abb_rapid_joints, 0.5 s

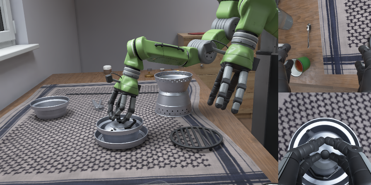R joints 11 6 44 54 28 -95 118, 652 -313 88, 41 -8 -91, -20 -98 0, 0, tips 18 -6 146, 18 7 146, -18 16 146, -18 -16 147. L joints -11 -2 77 39 36 -108 82, 636 81 211, 41 -10 -90, -75 -60 -28, 126, tips 18 74 147, 18 -74 147, -18 -74 147, -18 74 147. Torso joints 698. Camera 1251 417 438, -67 -69 -27, -71 71 -4
T_ROB_R: MoveAbsJ [11.4,6.2,43.8,54.3,28.5,-94.8,118.5], vmax, fine, tool0;
T_ROB_R: g_MoveTo 0.0;
T_ROB_R: Set_thumb [18.4,-5.8,146.3];
T_ROB_R: Set_index [18.4,6.7,146.2];
T_ROB_R: Set_middle [-18.4,16.5,146.4];
T_ROB_R: Set_ring [-18.4,-15.7,146.9];
T_ROB_L: MoveAbsJ [-11.4,-2.1,77.0,39.4,35.7,-107.9,81.8], vmax, fine, tool0;
T_ROB_L: g_MoveTo 126.1;
T_ROB_L: Set_thumb [18.4,74.0,146.6];
T_ROB_L: Set_index [18.4,-74.1,146.5];
T_ROB_L: Set_middle [-18.4,-74.1,146.5];
T_ROB_L: Set_ring [-18.4,74.1,146.5];
Set_torso [698.3];

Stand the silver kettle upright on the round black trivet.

T_ROB_R: MoveAbsJ [11.4,5.7,49.0,55.0,31.6,-101.9,121.6], vmax, fine, tool0;
T_ROB_R: Set_thumb [18.4,-2.4,144.9];
T_ROB_R: Set_index [18.4,1.8,144.2];
T_ROB_R: Set_middle [-18.4,10.1,144.5];
T_ROB_R: Set_ring [-18.4,-9.7,144.8];
T_ROB_L: MoveAbsJ [-11.3,-2.2,77.1,39.4,35.7,-107.9,81.8], vmax, fine, tool0;
